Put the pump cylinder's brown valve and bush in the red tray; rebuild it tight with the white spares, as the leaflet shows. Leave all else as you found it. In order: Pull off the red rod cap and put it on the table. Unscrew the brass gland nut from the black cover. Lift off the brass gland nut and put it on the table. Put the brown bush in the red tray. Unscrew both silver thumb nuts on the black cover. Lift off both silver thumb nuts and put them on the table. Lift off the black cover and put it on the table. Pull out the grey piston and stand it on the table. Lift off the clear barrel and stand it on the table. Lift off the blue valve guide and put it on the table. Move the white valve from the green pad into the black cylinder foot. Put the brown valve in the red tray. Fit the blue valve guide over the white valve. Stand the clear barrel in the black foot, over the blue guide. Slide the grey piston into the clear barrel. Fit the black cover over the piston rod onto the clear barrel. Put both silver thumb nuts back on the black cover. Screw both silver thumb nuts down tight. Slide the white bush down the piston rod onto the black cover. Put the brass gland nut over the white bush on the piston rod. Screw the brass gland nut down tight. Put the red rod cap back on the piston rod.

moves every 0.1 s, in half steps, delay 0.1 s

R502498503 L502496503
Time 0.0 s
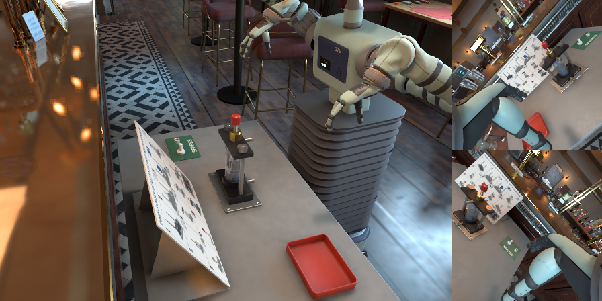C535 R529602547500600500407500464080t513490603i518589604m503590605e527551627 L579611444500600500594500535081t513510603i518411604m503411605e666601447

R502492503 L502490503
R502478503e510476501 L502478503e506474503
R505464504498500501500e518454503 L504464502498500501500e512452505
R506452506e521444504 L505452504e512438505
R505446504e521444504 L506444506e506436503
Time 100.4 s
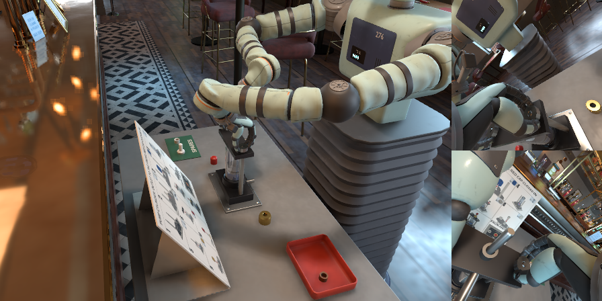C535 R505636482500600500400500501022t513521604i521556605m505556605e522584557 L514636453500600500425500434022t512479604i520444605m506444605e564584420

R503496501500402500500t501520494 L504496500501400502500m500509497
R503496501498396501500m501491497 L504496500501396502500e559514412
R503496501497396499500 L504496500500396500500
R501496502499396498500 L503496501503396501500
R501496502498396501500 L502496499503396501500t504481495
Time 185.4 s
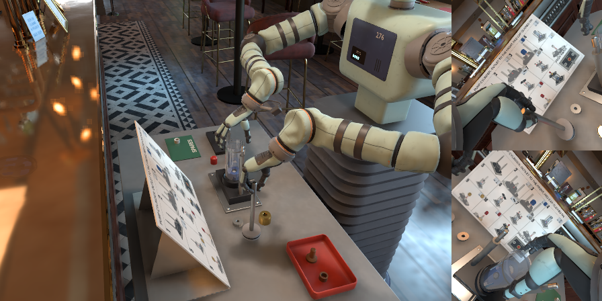C535 R509641468500600500405500469073t513496605i521582606m505582605e526596551 L520638413500600500599500514004t513470604i520454605m505453605e607587377

R496470533 L501408506
R493478544 L499404510
R491492556 L498404517
R489506564 L498404524
R488518567 L495412535
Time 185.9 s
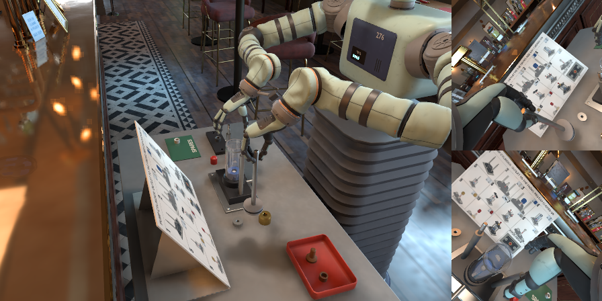C535 R507636478500600500405500469073t513496605i521582606m505582605e525593561 L520615415500600500599500514004t513470604i520454605m505453605e605574375

R488526570 L494420545
R487530573e516502567 L493430555
R488534574e519500563 L490440562
R488536574 L488450570
R487538573 L488458574
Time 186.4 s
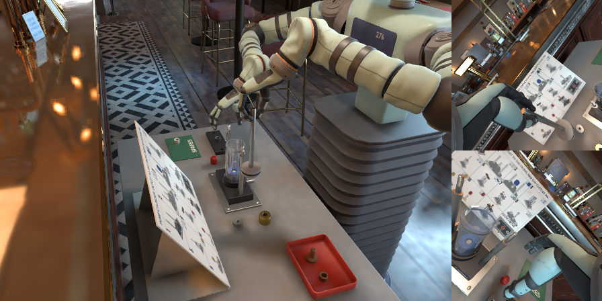C535 R503644497500600500405500469073t513496605i521582606m505582605e529594580 L517595427500600500599500514004t513470604i520454605m505453605e595563380

R487536573 L488464579
R489536572 L489472581
R488536570 L490480578
R488538570 L489488576
R490540566 L489498569
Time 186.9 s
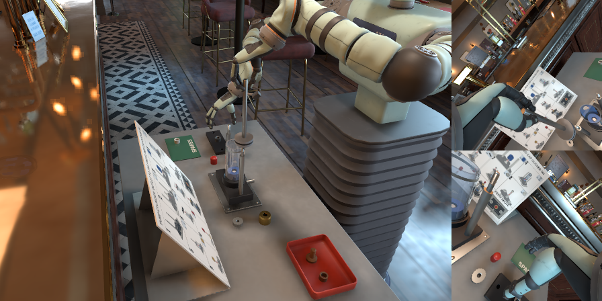C535 R499655517500600500405500469073t513496605i521582606m505582605e537595597 L513587449500600500599500514004t513470604i520454605m505453605e580556392

R490540562501500502500e521494532 L493508562
R491538552 L494518552
R493536544 L496526540
R496534533 L497530527
R498530524 L499528519
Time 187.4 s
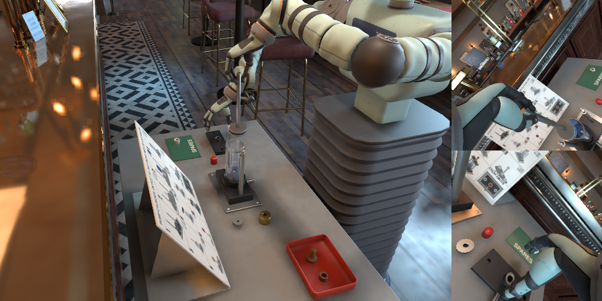C535 R496667533500600500405500469073t513496605i521582606m505582605e543594606 L510591465500600500599500514004t513470604i520454605m505453605e571556403

R501522513 L502522511
R501514506 L503516505
R502508503 L504510502
R503502501 L504504500
R502500499 L503502498
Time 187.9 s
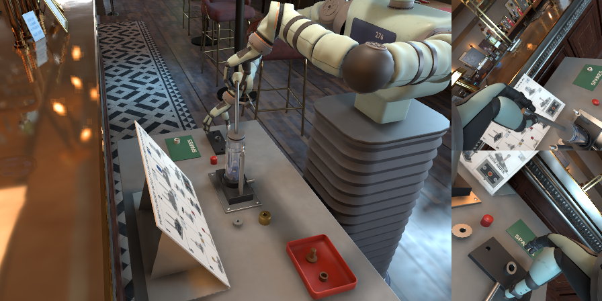C535 R495673537500600500405500469073t513496605i521582606m505582605e545597606 L510598468500600500599500514004t513470604i520454605m505453605e569560405

R502502499 L503504498
hold
L503498498
hold
hold
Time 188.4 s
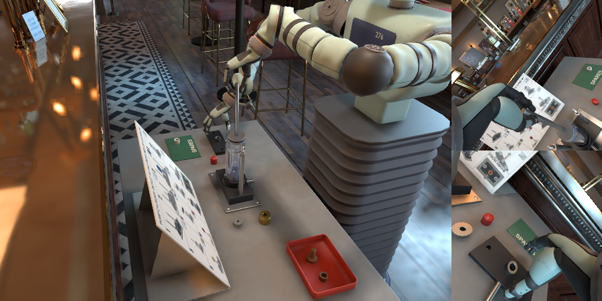C535 R495674538500600500405500469073t513496605i521582606m505582605e545597606 L510600468500600500599500514004t513470604i520454605m505453605e569561405

hold
hold
hold
R504496495 L504496495
hold
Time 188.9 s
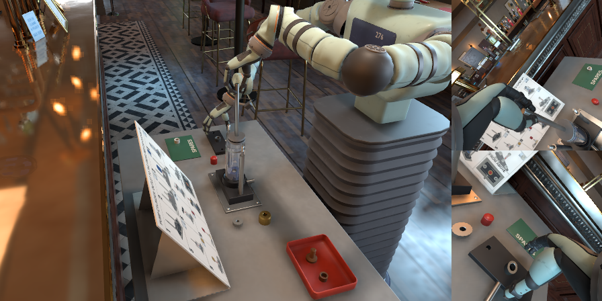C535 R495674537500600500405500469073t513496605i521582606m505582605e545597606 L510600468500600500599500514004t513470604i520454605m505453605e569561405

hold
L502498496
L502500496
L501500497
L501500497
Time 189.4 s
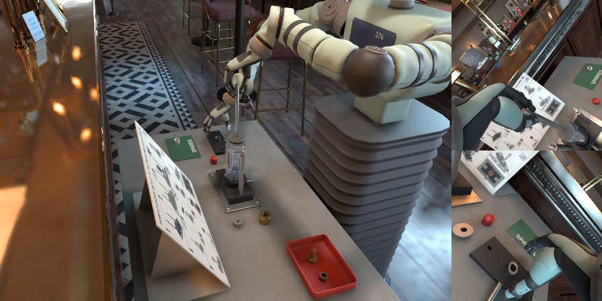C535 R495674537500600500405500469073t513496605i521582606m505582605e545597606 L510600467500600500599500514004t513470604i520454605m505453605e569561405

L502500496
L502502496
L502504499
L503506501
L504506500
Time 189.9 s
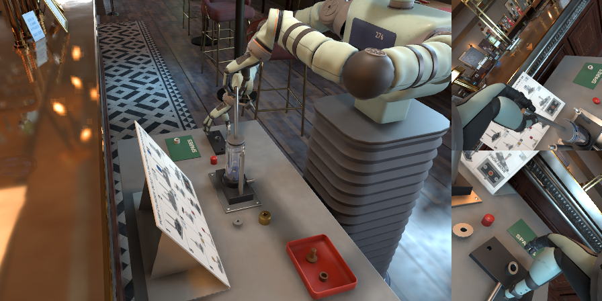C535 R495674537500600500405500469073t513496605i521582606m505582605e545597606 L509602467500600500599500514004t513470604i520454605m505453605e569562405

L503506498
L503504498
hold
L503498498
hold
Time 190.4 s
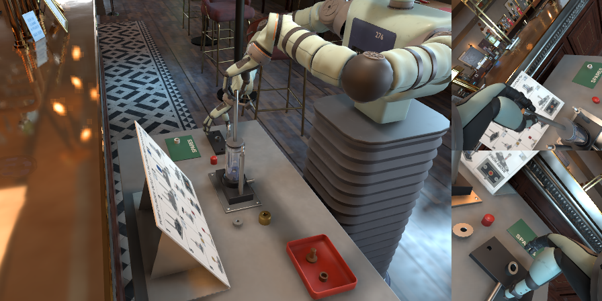C535 R495674537500600500405500469073t513496605i521582606m505582605e545597606 L509604467500600500599500514004t513470604i520454605m505453605e569564404

hold
hold
R502510496500502500500t500504500i499495500m500495500 L504514500
R502524496t500510500i499490500m500489500 L504536500
R503528498t500510500i500489500m500489500 L503546498e499542503
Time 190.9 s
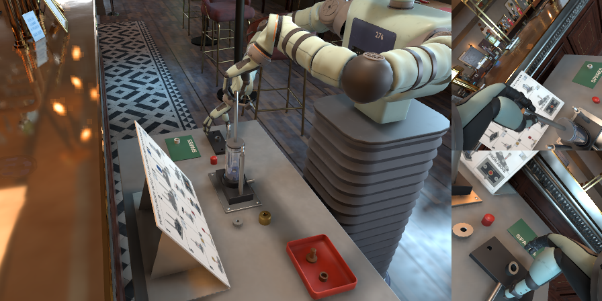C535 R495675537500600500405500470072t513497605i520581606m505582605e545598606 L509606467500600500599500514004t513470604i520454605m505453605e569565404

R503526498t500510500i500490500m500488500 L502548499
R503518498t500509500i500491500m500495500 L503548501
R503506498t500508500i500496500m500495500 L505544501
R503500501t500502500i500496500m500496500 L508540502
Rt500503500 L508536502
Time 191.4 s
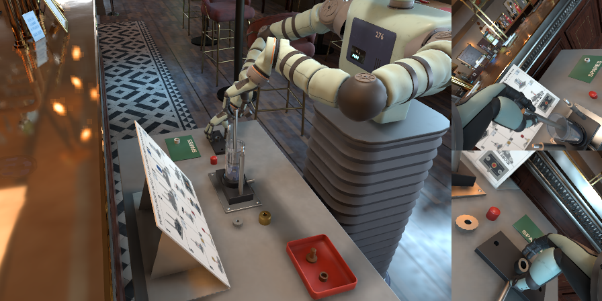C535 R495681536500600500405500470043t513512605i520566606m505568606e546603604 L509620467500600500599500514004t513470604i520454605m505453605e569575405

Rt500502499i500497499m500498499 L505526501
Rt500507499i500495499m500496499 L504516500
Rt500501500i500499500m500499500 L504506500
Ri500502500m500501500
hold
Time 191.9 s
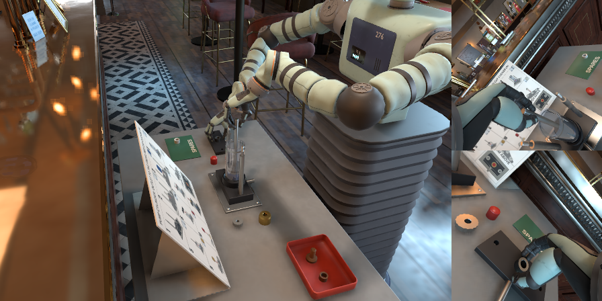C535 R495682537500600500405500470032t513517604i520561605m505562605e546603604 L510627468500600500599500514004t513470604i520454605m505453605e570580405

Rm500501500
Rt500503499i500497500m500497500 L502498499t501494498i499503499m500504498
Rt500506499i500496500m500496500 Lt500498500i500501500m500501500
Rt500505500i500496500m500495500 Lt500501500i500499500m500499500
Rt500504500i500496500m500496500 Lt500501500i500499500m500498500
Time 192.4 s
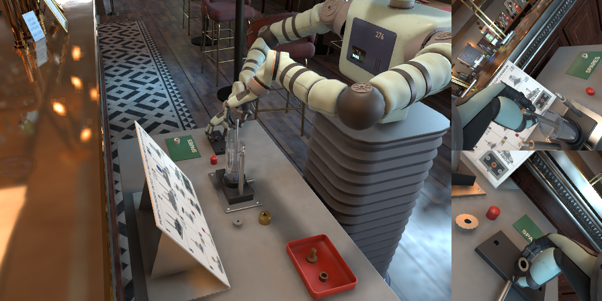C535 R495682537500600500405500470030t513519604i520561605m505561605e546603604 L510627468500600500599500514005t513471604i520454605m505453606e570580405

Rt500503500i500496500m500496500 Lt500502500i500498500m500498500
Rt500504500i500496500m500496500 Lt500502500i500497500m500497500
Ri500496500m500496500 Lt500505500i500493500m500492500
Rt500503500i500496500m500496500 Lt500507500i500490500m500491500
Rt500499500i500496500m500498500
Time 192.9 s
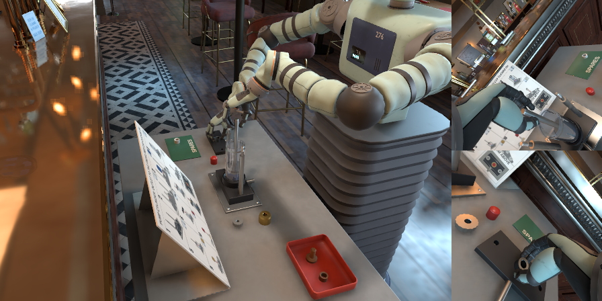C535 R495682537500600500405500470020t513523604i520556605m505556605e546603604 L510627468500600500599500514015t513475604i520448605m505447605e570580405

Rt500502500i500499500
Rt500509498i499498499m500497498 Lm501499500
Rt501515495i499496498m500494497
Rt501511497i499496499m500496498
Rt500511497i500495499m500494498
hold
Rt500510497
hold
Rt501510498
Rt501510497
hold
Rt500510497
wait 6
R502488499 L503476498t500505500i500495500m500494500
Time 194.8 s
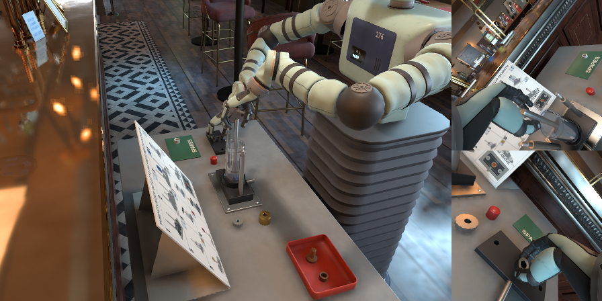C535 R495682537500600500405500470017t513525604i520554605m505555605e546603604 L510627468500600500599500514026t513480604i520442605m506442606e570580405

R503476498500502500500 L503454498498502501500t500508500i500492500m500492500
R503460498 L503444498t500507500
R502444499500500500500 L503446494500502500500
R502424499e487452513 L505468474500506500500
R502410496 L505496453500510500500
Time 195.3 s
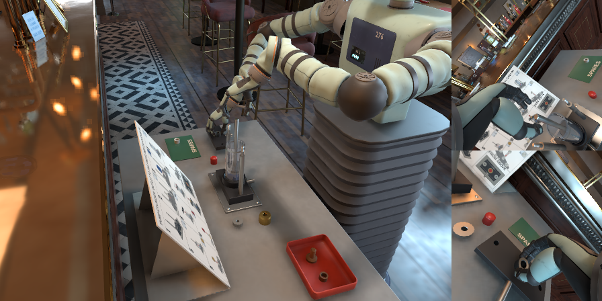C535 R495674537500600500404500471017t513525604i520554605m505555605e545598606 L510617468500600500599500513040t512487604i520434605m506434606e569573404

R503400494 L505526437502512499500
R503392494 L506550427500514500500
R505390485 L508560423500514500500
R506394475 L509562420500514500500
R508400463 L507566422500514500500
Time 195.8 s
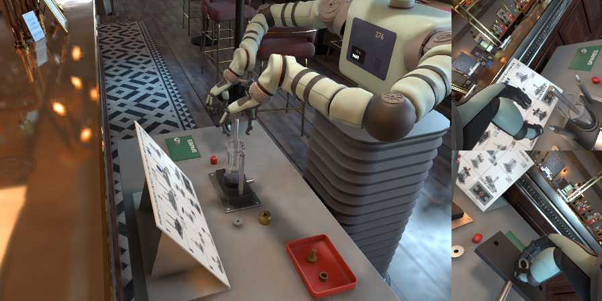C535 R496648535500600500404500471017t513525604i520554605m505555605e543583610 L511625451500600500600500501041t512487604i520434605m506434606e581580392

R512410449e467466468 L506570424501514502500
R516420433e458476453 L505576434501514502500
R518430420500498500500e453484440 L504584444500512500500
R520438412 L504592460500512500500
R521446406 L505596476498510501500
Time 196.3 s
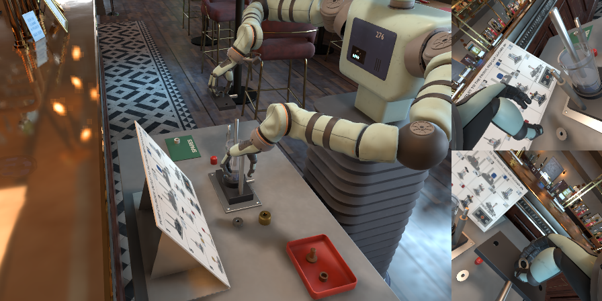C535 R499625520500600500405500470017t513525604i520554605m505555605e534574601 L512647432500600500599500488041t512487604i520434605m506434606e594590384

R520448404 L503598489499508503500
R523450405 L503594498501506502500
R523450405500498500500 L504574502500506500500
R522454408 L502552503
R522462411 L502528503
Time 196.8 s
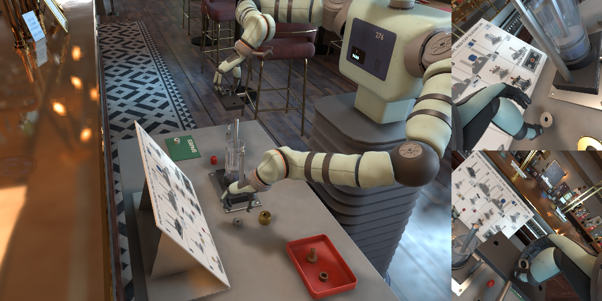C535 R504612493500600501405500469017t513525604i520554605m505555605e522570575 L512672428500600500598500479041t512488604i520434605m506434606e595603389

R520472416 L502508503
R517488430 L503500501
R515502443
R511512459
R508518474497498499500
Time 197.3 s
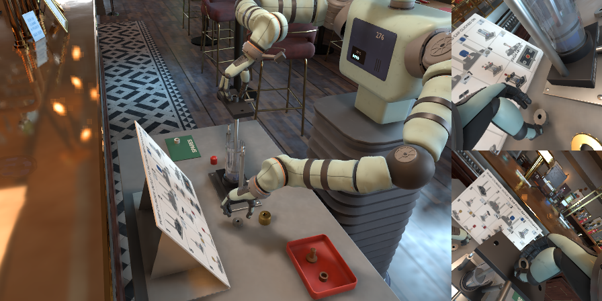C535 R509607471500600501405500469017t513525604i520554605m505555605e520566553 L512677428500600500598500479041t512488604i520434605m506434606e595605391

R505518488
R502514499
R504510502
R504506502
R501502502
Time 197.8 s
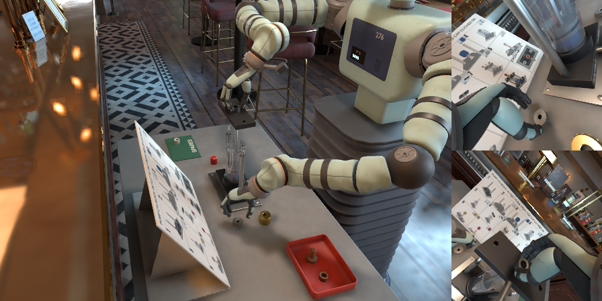C535 R510612467500600500405500468017t513525604i520554605m505555605e521569549 L512677428500600500598500479041t512488604i520434605m506434606e595605391

R501500502
hold
hold
hold
hold
hold
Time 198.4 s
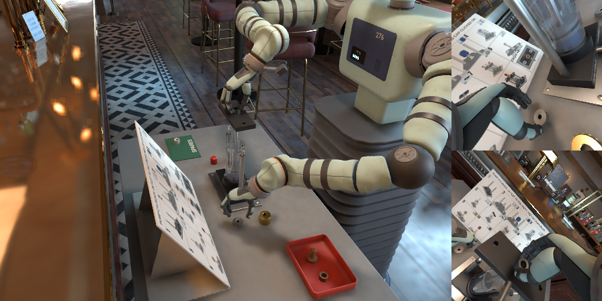C535 R510613467500600500405500468017t513525604i520554605m505555605e521570549 L512677428500600500598500479041t512488604i520434605m506434606e595605391

hold
R502496503
R503496505 L500496504
R503496505
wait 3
R504502502500502500500
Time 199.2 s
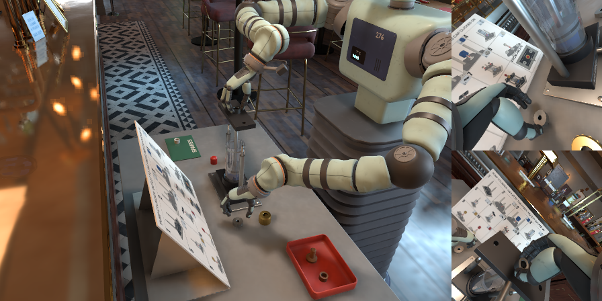C535 R510613468500600500405500468017t513525604i520554605m505555605e521570550 L512677429500600500598500479041t512488604i520434605m506434606e595605391

R504510502500504500500
R504512502
R502514503
R501524502
R501534502
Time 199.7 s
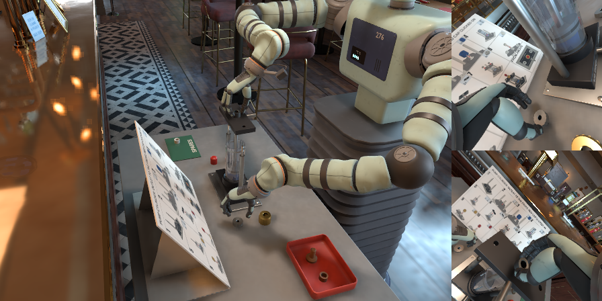C535 R510617468501600500405501470017t513525604i520554605m505555605e521572549 L512677429500600500598500479041t512488604i520434605m506434606e595605391

R501536502
R501532502
R501520502
R501508502
hold
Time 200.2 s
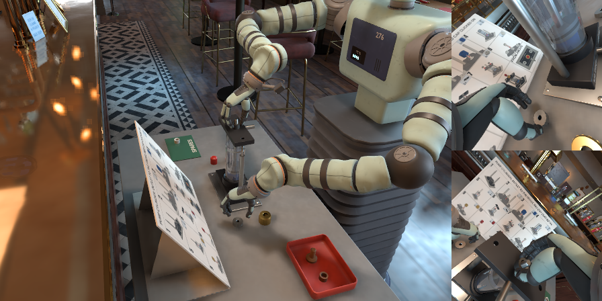C535 R510626468500600500405501470017t513525604i520554605m505555605e521578549 L512677429500600500598500479041t512488604i520434605m506434606e595605391

R502496503
hold
hold
hold
R503500501
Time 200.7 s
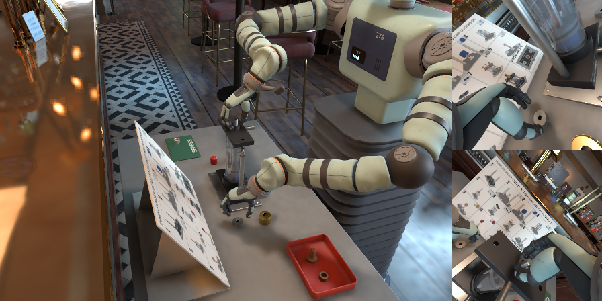C535 R510627468501600500405501470017t513525604i520554605m505555605e522578549 L512677429500600500598500479041t512488604i520434605m506434606e595605391

R503506501
R504508502
R502506503
R501506502
R501506502
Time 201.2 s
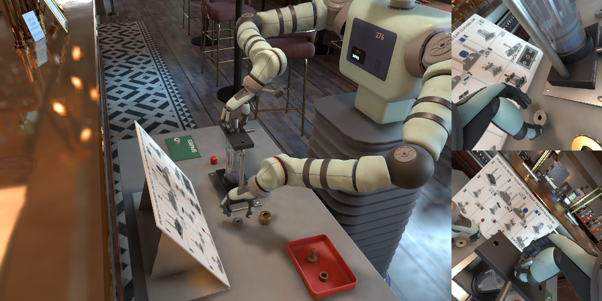C535 R510629468500600500405500470017t513525604i520554605m505555605e522580549 L512677429500600500598500479041t512488604i520434605m506434606e595605391

R504506502
R504508502
R501508502
R501506502
R504506502
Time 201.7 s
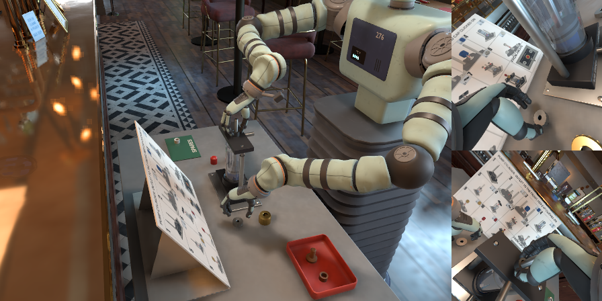C535 R510632468501600500405501470017t513525604i520554605m505555605e522582549 L512677429500600500598500479041t512488604i520434605m506434606e595605391

R504506502
R501506502
R501508502
R502508503
R502506503
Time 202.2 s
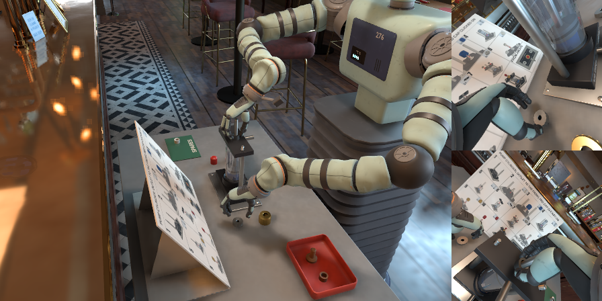C535 R510636468501600500405501470017t513525604i520554605m505555605e522583549 L512677429500600500598500479041t512488604i520434605m506434606e595605391

hold
hold
R503496501
hold
Rt501507498i499497499m500495498
Rt500503500i500499500m500498500
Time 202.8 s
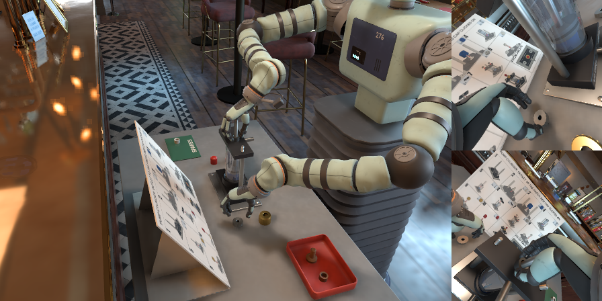C535 R510637467500600500405501470017t513525604i520554605m505555605e523584549 L512677429500600500598500479041t512488604i520434605m506434606e595605391

Rt500499500i500501500m500501500
Rt500499500i500501500m500502500
Rt500499500i500502500m500502500
Rt500498500i500503500m500503500
Rt500494500i500506500m500505500
Rt500491500i500509500m500509500
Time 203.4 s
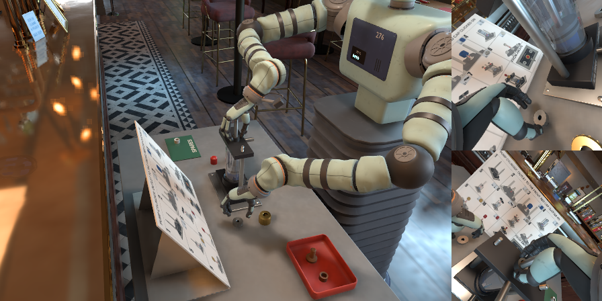C535 R510636467500600500405500470022t513522605i520556605m506557605e523584549 L512677429500600500598500479041t512488604i520434605m506434606e595605391

Ri500508500
hold
hold
hold
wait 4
R502494503
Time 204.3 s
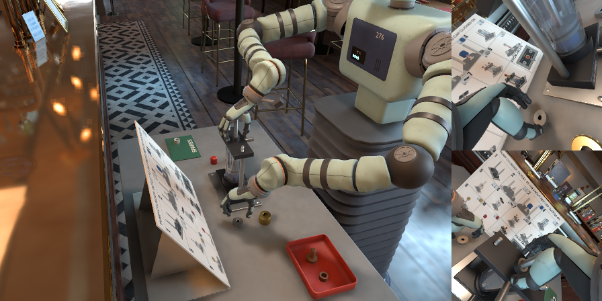C535 R510636467500600500405501470040t513513605i520566605m506566605e523584549 L512677429500600500598500479041t512488604i520434605m506434606e595605391

R502474503501498502500
R501454506501494502500
R500448523500480500500
R499454545500468500500
R498476571500460500500
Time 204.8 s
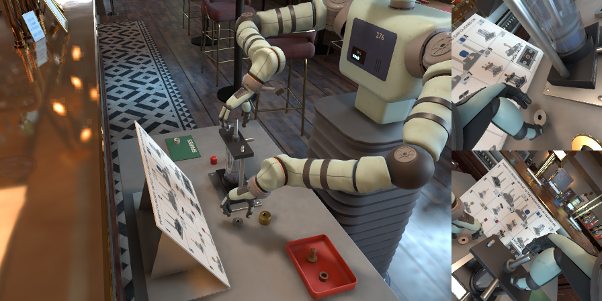C535 R510628471500600500408500460040t513513605i520566605m506566605e521580553 L512677428500600500598500479041t512488604i520434605m506434606e595605391

R495496591499452498500
R494506604499448498500
R495512610500444500500
R495530605502440499500
R496550593502442499500
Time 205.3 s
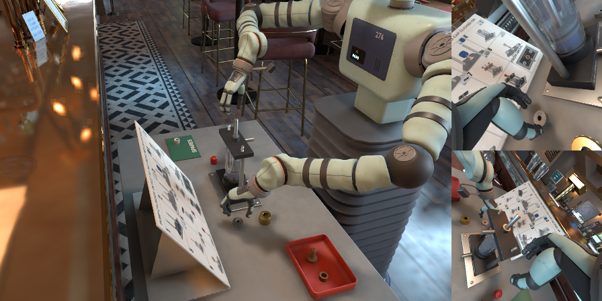C535 R508628496499600500438500422040t513513605i520566605m506566605e527579586 L512677429500600500598500479041t512488604i520434605m506434606e595605391

R495574566500448500500
R497596539499456498500
R499606519500464500500
R501608506500470500500
R503606501500472500500
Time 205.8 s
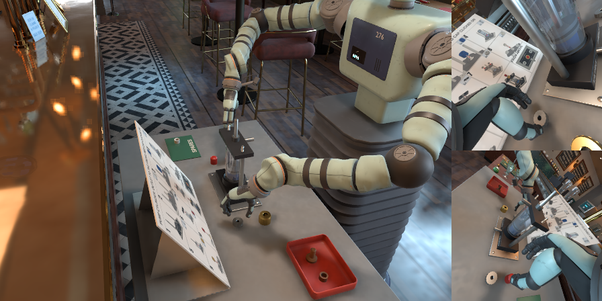C535 R507653509500600500476500403040t513513605i520566605m506566605e535586598 L512677429500600500598500479041t512488604i520434605m506434606e595605391

R503602501501474502500
R503582501501478502500
R503556501501484502500
R503530501499492503500
R503510501
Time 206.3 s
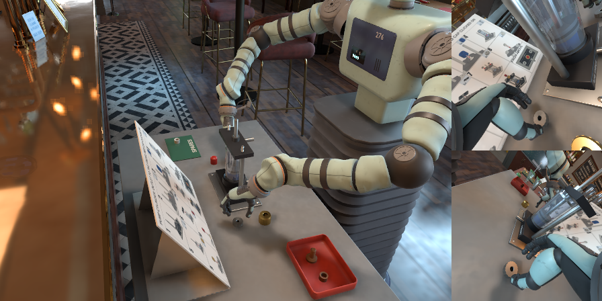C535 R507676509500600500496500400040t513513605i520566605m506566605e536600591 L512677429500600500598500479041t512488604i520434605m506434606e595605391

R501500502
hold
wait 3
R503496498
hold
R502498499
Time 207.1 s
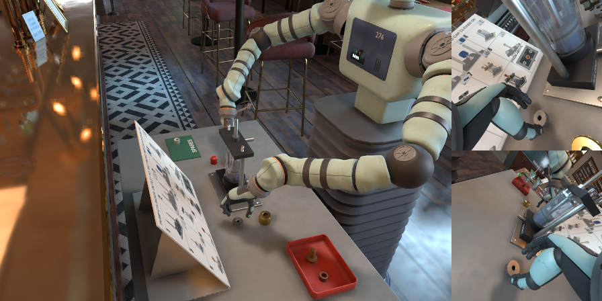C535 R507677509500600500496500400040t513513605i520566605m506566605e536601591 L512677429500600500598500479041t512488604i520434605m506434606e595605391

hold
hold
hold
R501510502 L503512501
R501524502 L503526501
R500530500 L503530501
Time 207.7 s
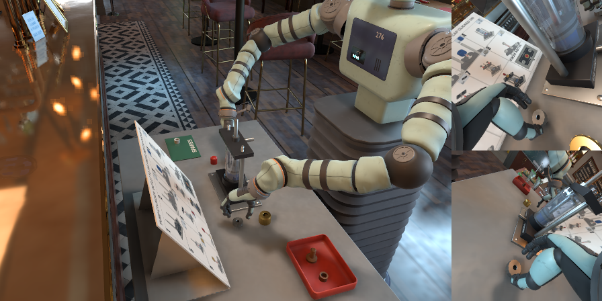C535 R507679509500600500496500400040t513513605i520566605m506566605e536602590 L512679429500600500598500479041t512488604i520434605m506434606e595606391

R500530500 L501528502
R503518501 L500518500e493504511
R503506501 L502508499
hold
R503500501 L503498501
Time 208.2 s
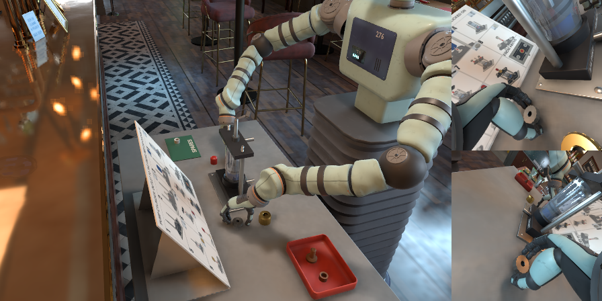C535 R507685509500600500496500400040t513513605i520566605m506566605e538606588 L512685429500600500598500479041t512488604i520434605m506434606e594608394

hold
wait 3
Rt500504500i500497500m500497500 Lt500496500i500503500m500503500
Rt500506500i500495500m500495500 Lt500494500i500505500m500506500
Rm500495500 Li500505500
Rt499505500i500495500m500495500 Lt500495500i500505500m500506500
